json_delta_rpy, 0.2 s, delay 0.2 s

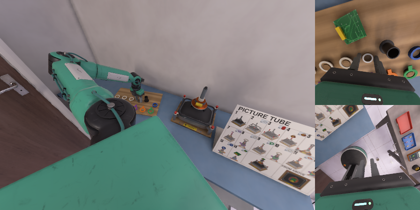R 454 -291 339, 1 0 -100, 17 -99 1, 18. L 286 697 22, 1 -1 -100, 38 -92 1, 41. Base. Head 59 47. Camera 94 70 643, 35 58 -73, 86 -52 0

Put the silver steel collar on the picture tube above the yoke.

{"left": {"position": {"x": 0.4, "y": 0.0, "z": -0.3}, "grip": 0.01}}
